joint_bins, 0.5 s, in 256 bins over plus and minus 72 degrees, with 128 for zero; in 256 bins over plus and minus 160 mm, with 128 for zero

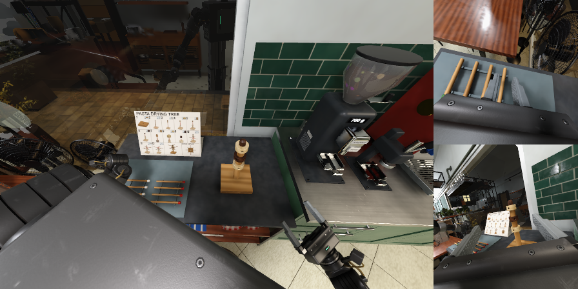R joints 22 55 -89 117 36 25 -144, 372 -130 1092, 48 84 24, 87 -50 0, 110. L joints -14 34 21 74 38 -76 -119, 186 790 876, -31 64 -70, 90 44 0, 27. Torso joints 917. Base. Camera 119 37 1610, 58 31 -75, 47 -88 0

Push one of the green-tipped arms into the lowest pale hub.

128 128 128 128 128 128 128 255 129 127 128 126 127 130 129 63 128 128 128 128
